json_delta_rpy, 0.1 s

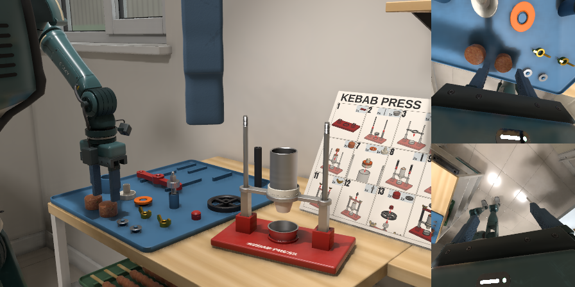R 378 -325 383, 0 0 -100, 0 -100 0, 110. L 151 397 59, 0 -1 -100, 74 -67 0, 56. Base. Camera 376 -652 425, 3 97 -24, 100 -3 -2

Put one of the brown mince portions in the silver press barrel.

{"left": {"position": {"x": 0.3, "y": 0.2, "z": -2.1}}}
